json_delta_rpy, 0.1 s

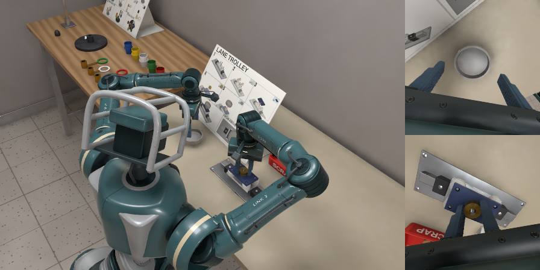R 393 -58 71, -1 0 -100, -53 85 1, 29. L 429 240 72, 0 1 -100, -84 -54 0, 100. Base. Camera -360 -650 1029, 52 55 -65, 73 -69 0

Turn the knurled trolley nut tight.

{"right": {"position": {"x": -0.3, "y": 0.2, "z": -0.2}, "rotation": {"roll": -0.2, "pitch": 0.1, "yaw": -12.1}, "grip": 0.17}}
